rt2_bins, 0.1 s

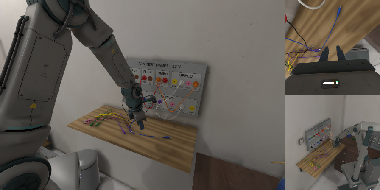R 474 221 108, 29 16 -94, -8 -98 -19, 26. Base. Camera 212 -313 487, 42 84 -34, 90 -44 2

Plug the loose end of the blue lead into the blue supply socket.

0 132 119 127 121 128 118 195 128 128 128
